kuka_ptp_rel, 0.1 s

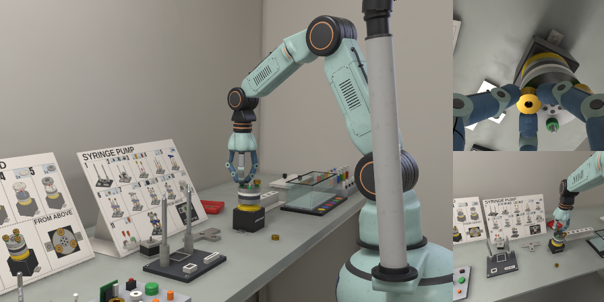R joints 13 13 105 2 55 170, 439 -99 1057, 0 0 -100, -100 7 0, 18, tips 0 -17 146, 15 8 147, -15 8 146. Torso joints 290. Base. Camera -259 1156 1340, 51 -85 -13, -86 -52 1

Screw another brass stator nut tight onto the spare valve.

PTP_REL {A1 -0.01, A2 0.00, A3 -0.01, A4 0.00, A5 0.00, A6 0.10}
GRIP(23.2)
SET_thumb({thumb_x 0.0, thumb_y -1.5, thumb_z 0.2})
SET_index({index_x 1.1, index_y 0.7, index_z 0.2})
SET_middle({middle_x -1.0, middle_y 0.7, middle_z 0.1})
